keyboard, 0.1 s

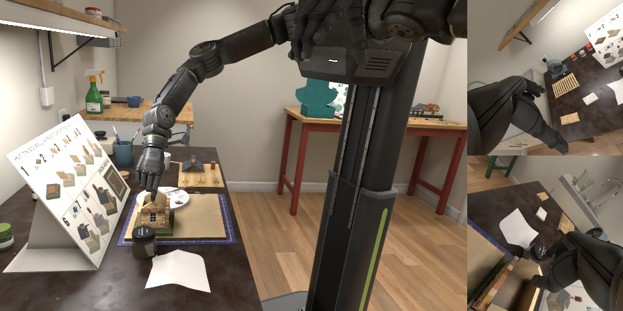R -179 357 737, -8 100 -4, 12 -3 -99, 17, tips 13 19 104, 13 59 105, 6 36 62, -8 34 55, -18 32 49. L 119 -8 407, 0 100 0, 92 0 39, 81, tips 13 10 103, 18 -89 104, 3 -90 105, -11 -90 102, -24 -88 86. Base. Camera 478, 2 31 95, 100 -7 0

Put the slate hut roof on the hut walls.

R> d2 w24 e4
